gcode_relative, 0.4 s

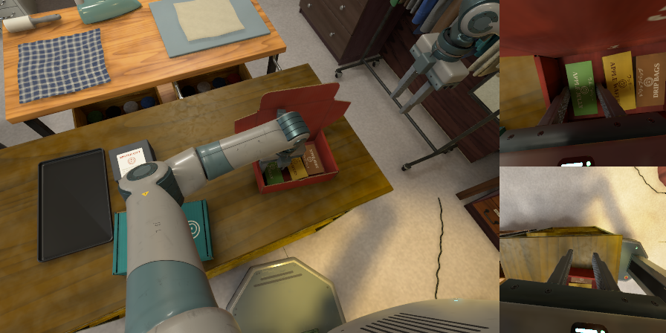R 568 -328 241, 0 0 -100, -100 -1 0, 44. L 535 25 19, 9 3 -100, 2 -100 -3, 60. Base. Camera 215 211 781, 40 -14 -91, -21 -98 5

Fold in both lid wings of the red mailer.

T2 G91 G1 X0.2 Y0.3 Z11.5 A1.1 B-0.2 C0.0 S60.3
